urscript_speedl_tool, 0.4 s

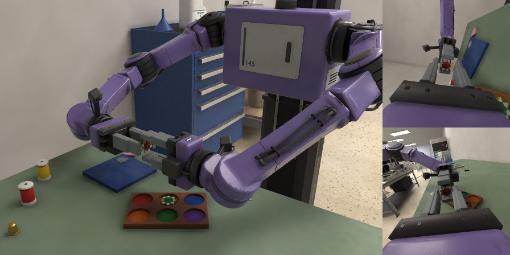R -100 310 668, 77 -1 -64, -64 0 -77, 32. L -84 309 655, -77 0 64, 0 100 0, 40. Camera 1211, 0 38 93, 100 -1 0

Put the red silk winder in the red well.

speedl(in_tool([0.002, 0.001, -0.031, -0.13, -0.23, 0.10]), a=5) # right
rq_move(180) # right
speedl(in_tool([0.009, -0.009, -0.075, 0.00, 0.00, 0.00]), a=5) # left
rq_move(147) # left
